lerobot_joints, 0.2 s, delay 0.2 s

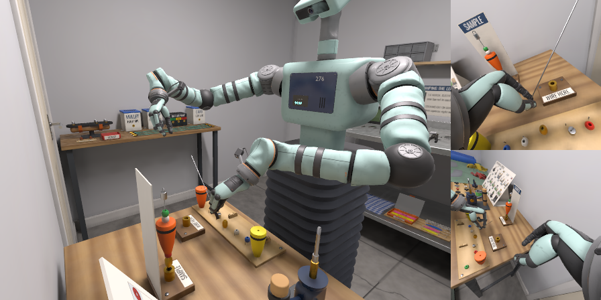R joints 54 51 -30 84 116 -85 29, 541 -186 250, -24 35 -91, 82 57 0, 12, tips 13 22 104, 13 57 106, 5 37 63. L joints 47 37 -61 101 38 -74 117, 515 57 79, 14 -39 -91, -98 -21 -7, 0, tips 13 -30 105, 14 -45 106, 6 -37 56. Torso joints 346. Base. Camera 812 530 407, -55 -79 -28, -82 57 1
{"right_j1.pos": 53.8, "right_j2.pos": 51.3, "right_j3.pos": -30.3, "right_j4.pos": 84.0, "right_j5.pos": 115.7, "right_j6.pos": -85.2, "right_j7.pos": 29.3, "right_grip.pos": 15, "right_thumb_x.pos": 12.7, "right_thumb_y.pos": 21.9, "right_thumb_z.pos": 104.4, "right_index_x.pos": 12.6, "right_index_y.pos": 57.0, "right_index_z.pos": 105.6, "right_middle_x.pos": 5.1, "right_middle_y.pos": 36.7, "right_middle_z.pos": 62.8, "left_j1.pos": 47.1, "left_j2.pos": 36.9, "left_j3.pos": -60.9, "left_j4.pos": 101.4, "left_j5.pos": 37.7, "left_j6.pos": -74.4, "left_j7.pos": 116.8, "left_grip.pos": 0, "left_thumb_x.pos": 13.2, "left_thumb_y.pos": -29.7, "left_thumb_z.pos": 105.0, "left_index_x.pos": 13.7, "left_index_y.pos": -45.2, "left_index_z.pos": 105.9, "left_middle_x.pos": 5.6, "left_middle_y.pos": -36.7, "left_middle_z.pos": 56.5, "t1.pos": 346.1, "forward.pos": 0.0, "left.pos": 0.0, "turn_left.pos": 0.0}

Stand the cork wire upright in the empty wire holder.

{"right_j1.pos": 53.8, "right_j2.pos": 51.3, "right_j3.pos": -30.2, "right_j4.pos": 84.1, "right_j5.pos": 115.8, "right_j6.pos": -85.3, "right_j7.pos": 29.4, "right_grip.pos": 15, "right_thumb_x.pos": 12.5, "right_thumb_y.pos": 21.6, "right_thumb_z.pos": 104.4, "right_index_x.pos": 12.9, "right_index_y.pos": 56.7, "right_index_z.pos": 104.9, "right_middle_x.pos": 5.1, "right_middle_y.pos": 36.7, "right_middle_z.pos": 62.9, "left_j1.pos": 43.7, "left_j2.pos": 32.9, "left_j3.pos": -56.5, "left_j4.pos": 94.6, "left_j5.pos": 27.1, "left_j6.pos": -56.9, "left_j7.pos": 120.2, "left_grip.pos": 0, "left_thumb_x.pos": 14.6, "left_thumb_y.pos": -37.3, "left_thumb_z.pos": 102.8, "left_index_x.pos": 14.9, "left_index_y.pos": -38.5, "left_index_z.pos": 104.0, "left_middle_x.pos": 5.5, "left_middle_y.pos": -36.7, "left_middle_z.pos": 56.7, "t1.pos": 345.3, "forward.pos": 0.1, "left.pos": -0.2, "turn_left.pos": 0.0}
